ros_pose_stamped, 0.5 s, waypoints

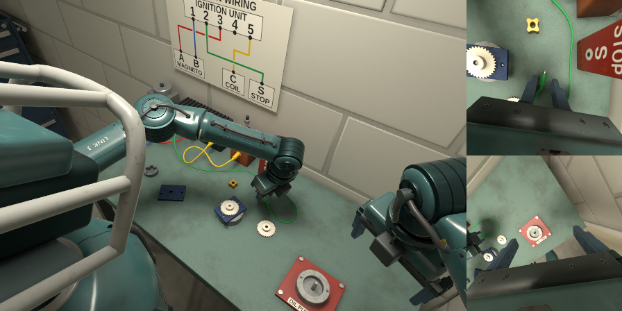R 372 -331 236, 16 -7 -98, -42 -91 0, 110. L 511 -37 34, 9 24 -97, 95 -32 1, 28. Base. Camera 56 -249 665, 58 42 -70, 61 -80 3
right_pose: {position: {x: 0.3724, y: -0.3306, z: 0.2361}, orientation: {x: 0.972, y: -0.216, z: 0.089, w: 0.018}}
right_gripper: {position: 0.1100}
left_pose: {position: {x: 0.5115, y: -0.0375, z: 0.0337}, orientation: {x: -0.804, y: -0.580, z: -0.108, w: 0.073}}
left_gripper: {position: 0.0276}
base: {forward: 0.0000, left: 0.0000, turn_left: 0.000}

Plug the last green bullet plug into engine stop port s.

right_pose: {position: {x: 0.3725, y: -0.3305, z: 0.2361}, orientation: {x: 0.972, y: -0.216, z: 0.089, w: 0.018}}
left_pose: {position: {x: 0.5109, y: -0.0379, z: 0.0143}, orientation: {x: -0.805, y: -0.580, z: -0.106, w: 0.072}}
base: {forward: 0.0001, left: 0.0000, turn_left: 0.000}
